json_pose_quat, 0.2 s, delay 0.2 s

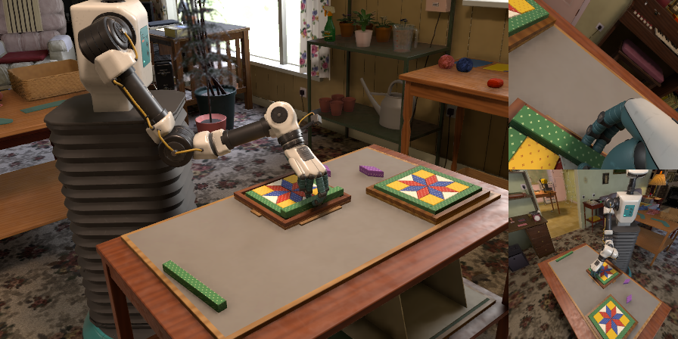R 550 -316 55, 0 0 -100, 60 -80 0, 17, tips 15 31 124, 24 62 125, 6 63 125, -10 42 56, -22 42 51. Base. Camera 486 -1479 656, -7 91 -41, 100 5 -5
{"arm": {"position": [0.550, -0.316, 0.055], "rotation": [0.002, 0.948, 0.317, 0.000], "gripper": 0.017, "thumb": [0.015, 0.031, 0.124], "index": [0.024, 0.062, 0.125], "middle": [0.006, 0.063, 0.125], "ring": [-0.010, 0.042, 0.056], "little": [-0.022, 0.042, 0.051]}, "base": [0.000, 0.000, 0.000]}

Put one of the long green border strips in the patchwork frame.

{"arm": {"position": [0.550, -0.315, 0.054], "rotation": [0.002, 0.950, 0.313, 0.000], "gripper": 0.024, "thumb": [0.015, 0.026, 0.124], "index": [0.024, 0.067, 0.125], "middle": [0.006, 0.069, 0.125], "ring": [-0.010, 0.043, 0.056], "little": [-0.021, 0.041, 0.051]}}
